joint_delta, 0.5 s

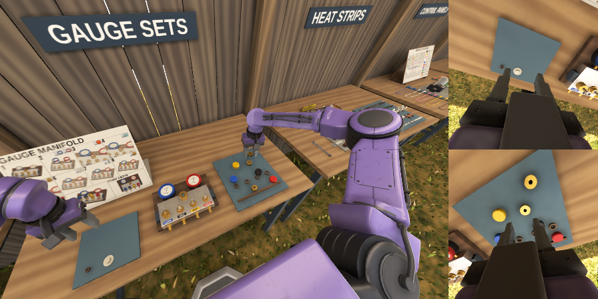R joints 119 55 44 91 -49 -82 65, 535 -352 91, -1 1 -100, -26 -97 -1, 39. L joints 128 72 50 121 68 99 -155, 427 305 143, 0 0 -100, 19 -98 0, 50. Torso joints 784. Base. Camera 124 -33 643, 64 -28 -72, -40 -92 0

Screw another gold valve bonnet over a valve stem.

R418494518468450562420500 L499500499500500499501500 T501 B500500500
